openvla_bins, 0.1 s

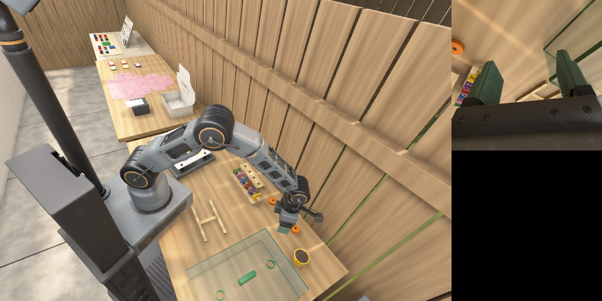R 217 264 819, -7 74 67, -23 65 -73, 72. Base. Camera 1691, 6 -74 -67

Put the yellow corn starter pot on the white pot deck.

142 143 120 127 134 134 195 128 128 128
